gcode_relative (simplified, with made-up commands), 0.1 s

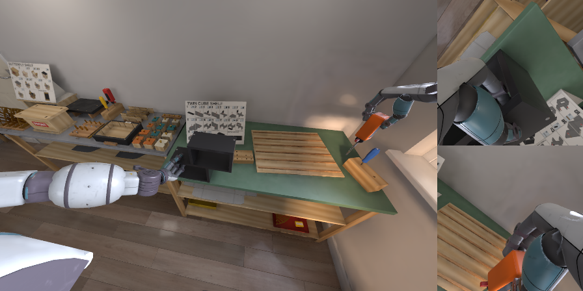R 681 -488 434, 7 1 -100, 99 14 7, 32, tips -1 30 150, 32 77 153, 8 88 155. L 600 305 134, 97 -24 0, 0 0 100, 10, tips 21 -35 154, 30 -65 153, 6 -66 153. Base. Camera 128 13 756, 70 12 -71, 17 -99 0

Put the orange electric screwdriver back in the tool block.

T1 G91 G1 X2.5 Y-20.5 Z-9.7 A0.1 B-0.1 C-1.0 S16.7
T2 G91 G1 X0.0 Y0.0 Z0.0 A0.0 B0.0 C0.0 S0.0
